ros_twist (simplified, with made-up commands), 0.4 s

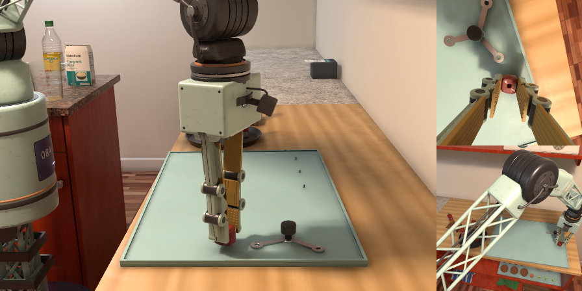R 698 -645 935, 0 0 -100, -45 -89 0, 29. Base. Camera 745 -1412 1308, -7 95 -30, 100 6 -3

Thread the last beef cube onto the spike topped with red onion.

twist: {linear: {x: -0.019, y: 0.183, z: 0.084}, angular: {x: 0.00, y: -0.01, z: 0.16}}
gripper: {position: 0.026}
cmd_vel: {linear: {x: 0.000, y: 0.000}, angular: {z: 0.000}}
